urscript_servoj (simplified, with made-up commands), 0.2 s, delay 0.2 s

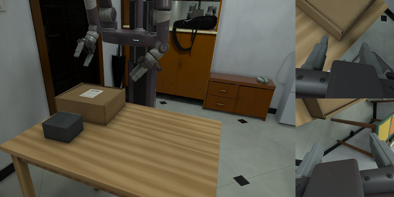R joints -8 28 33 133 7 -57 -88, 413 -159 229, 69 0 -73, 73 1 69, 94. L joints 24 26 58 96 -77 -44 -1, 397 173 171, 42 -56 -72, -81 -59 -1, 63. Torso joints 833. Base. Camera 1356 623 510, -86 -32 -41, -37 93 4
right: servoj([-0.1438, 0.4901, 0.5733, 2.3154, 0.1136, -0.9920, -1.5418])
right: rq_move(0)
left: servoj([0.4160, 0.4459, 1.0116, 1.6822, -1.3455, -0.7678, -0.0088])
left: rq_move(83)
set_torso([0.833])
set_base([0.000, 0.000, 0.0000])

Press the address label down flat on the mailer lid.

right: servoj([-0.1378, 0.4806, 0.5656, 2.3192, 0.1102, -0.9792, -1.5456])
left: servoj([0.5929, 0.3555, 0.9083, 1.7903, -1.4613, -0.7769, 0.1215])
left: rq_move(24)
